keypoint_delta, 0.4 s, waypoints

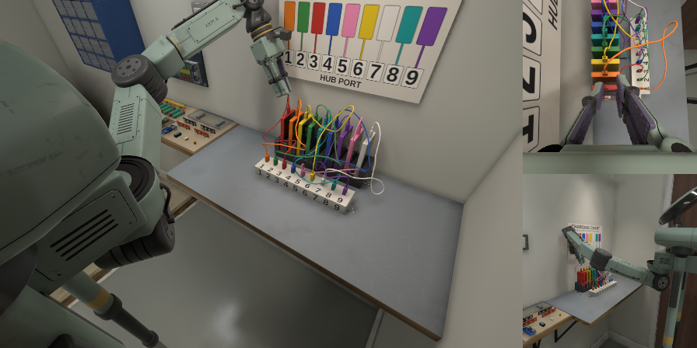R 57 293 722, 38 88 -29, -61 1 -79, 21. Base. Camera 534, -3 66 75, 100 4 0

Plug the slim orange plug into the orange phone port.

R515477420479524539392525518 B500500500
